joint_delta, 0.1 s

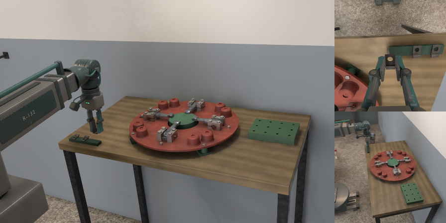R joints -2 93 29 29 0 -96 2, 555 17 891, -5 0 -100, 0 100 0, 20. Torso joints 597. Camera -374 -805 1468, 80 44 -41, 44 -89 -9

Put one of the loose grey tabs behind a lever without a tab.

R581523506506494476418490
